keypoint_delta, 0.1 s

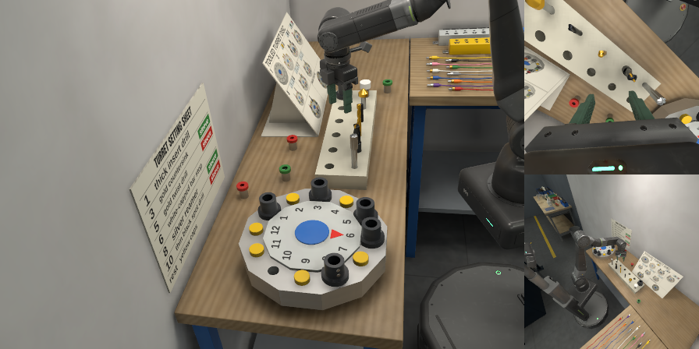R 124 703 1222, 0 100 -1, 48 -1 -88, 60. Base. Camera 895, -8 60 80, 99 13 0

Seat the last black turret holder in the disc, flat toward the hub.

R508501552509499507491500498 B500500500
